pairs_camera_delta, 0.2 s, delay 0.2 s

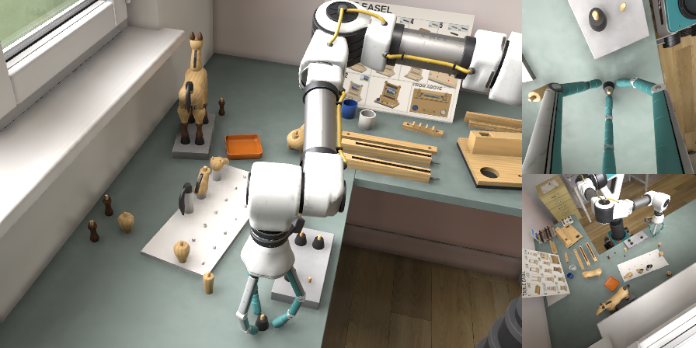R 3 256 959, -5 80 60, 39 57 -73, 33, tips 0 -23 199, 20 11 200, -20 11 199. Base. Camera 1535, 5 -80 -60

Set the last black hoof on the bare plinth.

position x=+0 y=+0 z=+0 grip=-29 thumb thumb_x=+0 thumb_y=+10 thumb_z=+0 index index_x=-8 index_y=-5 index_z=+0 middle middle_x=+8 middle_y=-4 middle_z=+0 | base forward=+0 left=+0 turn_left=+0.0
